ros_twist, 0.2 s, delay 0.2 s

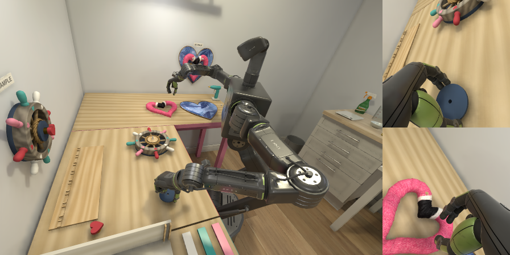R 471 -319 149, 0 0 -100, 87 -50 0, 28, tips 15 26 124, 23 69 125, 7 69 125, -10 41 66, -21 39 60. L 276 429 26, 1 0 -100, -86 50 -1, 62, tips 15 -7 125, 24 -83 126, 6 -84 125, -10 -40 61, -21 -40 55. Base. Camera 198 861 609, 6 -85 -52, -98 -16 15

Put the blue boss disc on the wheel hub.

right_twist: {linear: {x: -0.002, y: 0.000, z: 0.001}, angular: {x: 0.00, y: 0.00, z: 0.00}}
right_gripper: {position: 0.028}
right_thumb: {thumb_x: 0.000, thumb_y: 0.000, thumb_z: 0.000}
right_index: {index_x: 0.000, index_y: 0.000, index_z: 0.000}
right_middle: {middle_x: 0.000, middle_y: 0.000, middle_z: 0.000}
right_ring: {ring_x: 0.000, ring_y: 0.000, ring_z: 0.000}
right_little: {little_x: 0.000, little_y: 0.000, little_z: 0.000}
left_twist: {linear: {x: 0.095, y: -0.160, z: 0.187}, angular: {x: 0.00, y: 0.00, z: 0.00}}
left_gripper: {position: 0.047}
left_thumb: {thumb_x: 0.000, thumb_y: 0.000, thumb_z: 0.000}
left_index: {index_x: 0.000, index_y: 0.000, index_z: 0.000}
left_middle: {middle_x: 0.000, middle_y: 0.000, middle_z: 0.000}
left_ring: {ring_x: 0.000, ring_y: -0.002, ring_z: -0.007}
left_little: {little_x: -0.001, little_y: -0.003, little_z: -0.005}
cmd_vel: {linear: {x: 0.000, y: 0.000}, angular: {z: 0.00}}
